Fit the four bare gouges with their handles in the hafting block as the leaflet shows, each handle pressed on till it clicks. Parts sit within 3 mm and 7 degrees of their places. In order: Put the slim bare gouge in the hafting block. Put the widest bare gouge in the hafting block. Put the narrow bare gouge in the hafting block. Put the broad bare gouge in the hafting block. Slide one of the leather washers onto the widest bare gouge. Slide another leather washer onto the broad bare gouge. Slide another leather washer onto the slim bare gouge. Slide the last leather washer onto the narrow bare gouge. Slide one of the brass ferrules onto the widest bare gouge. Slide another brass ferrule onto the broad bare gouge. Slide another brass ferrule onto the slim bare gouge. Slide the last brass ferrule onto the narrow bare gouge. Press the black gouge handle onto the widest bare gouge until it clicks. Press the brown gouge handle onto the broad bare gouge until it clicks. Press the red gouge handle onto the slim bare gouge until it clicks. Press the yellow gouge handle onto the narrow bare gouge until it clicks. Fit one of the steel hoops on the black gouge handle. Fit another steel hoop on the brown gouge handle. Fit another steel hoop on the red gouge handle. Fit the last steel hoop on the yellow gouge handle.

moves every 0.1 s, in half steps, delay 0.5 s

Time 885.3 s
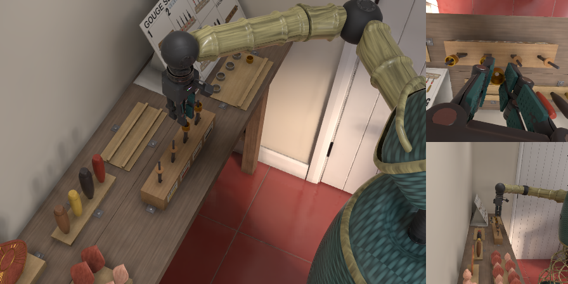C555 R489820500501600501435501424019e600777543

hold
hold
hold
R500500500
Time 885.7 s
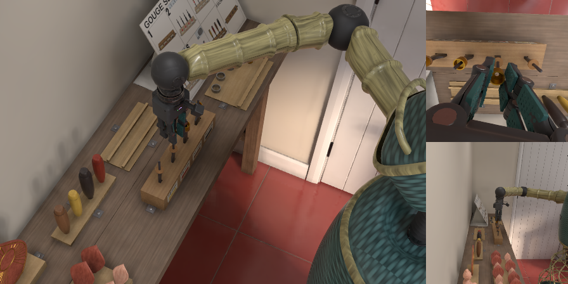C555 R485826492501600501435501424019e594780541

R500504500
R500508500
R500508500
R500508500
R501510498
R500500500
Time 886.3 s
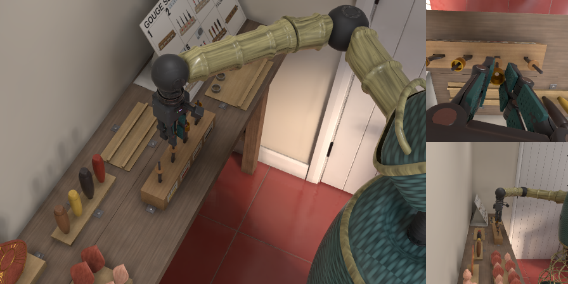C555 R485827492501600501435501424019e594781541

hold
hold
R501500498
hold
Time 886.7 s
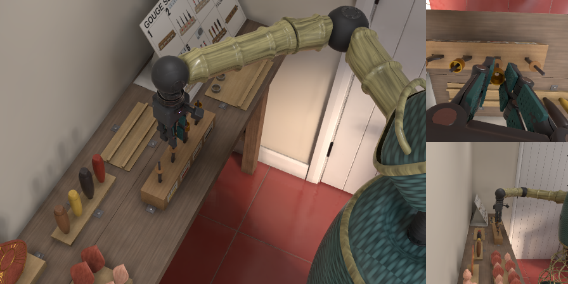C555 R485829492501600501435501424019e594781541

hold
hold
R498498499
hold
R501496498
